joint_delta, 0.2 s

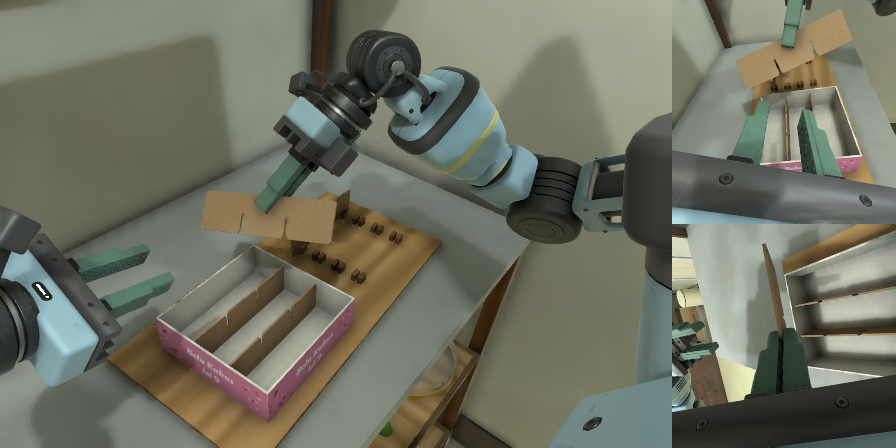R joints 68 6 -36 96 -123 89 50, 521 53 224, 17 67 -73, 17 -75 -64, 2. L joints 47 53 -23 102 119 -62 98, 497 221 230, 22 -92 -32, -93 -10 -35, 28. Torso joints 462. Base. Camera 140 345 559, 54 -58 -61, -70 -71 6

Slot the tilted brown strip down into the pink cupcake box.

R520491439515424516531498 L493529494491517483559500
